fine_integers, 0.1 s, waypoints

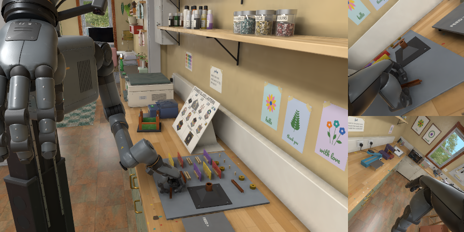R 479 -500 530, -1 0 -100, 50 -87 -1, 96, tips 17 -13 122, 29 106 123, 6 107 125, -18 107 121. L 413 141 7, -1 0 -100, -81 -59 1, 7, tips 17 -30 107, 25 -63 109, 6 -44 75, -13 -40 66. Base. Camera 740 -762 660, -31 89 -32, 94 33 0
47907,-50030,52965,-30311,-8140,139,9600,1687,-1272,12193,2906,10596,12350,560,10700,12461,-1797,10679,12108,41291,14129,691,27988,-14204,-93,722,1715,-2971,10731,2541,-6290,10875,560,-4396,7479,-1309,-4006,6646,0,0,0

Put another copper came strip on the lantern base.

47868,-50000,52984,-30313,-8166,86,9600,1682,-1266,12195,2905,10593,12350,560,10697,12462,-1797,10676,12109,41254,14163,357,27979,-14202,-83,485,1710,-3267,10802,2542,-6092,10945,560,-4428,7391,-1317,-4004,6656,-10,10,-7
